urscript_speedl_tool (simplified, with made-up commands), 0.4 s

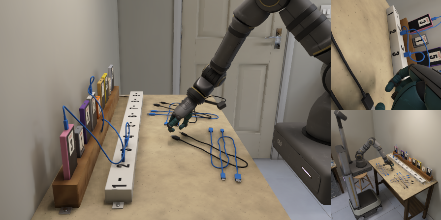R 38 391 929, -27 93 24, -73 -3 -69, 13, tips 14 21 91, 15 57 91, 6 36 62. Base. Camera 1243, 0 33 95, 100 -1 0

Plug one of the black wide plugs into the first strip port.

speedl(in_tool([0.021, 0.001, 0.063, 0.04, -0.02, 0.07]), a=5)
rq_move(212)
set_thumb([0.000, 0.000, 0.000])
set_index([0.000, 0.000, 0.000])
set_middle([0.000, 0.000, 0.000])
set_base([0.000, 0.000, 0.000])
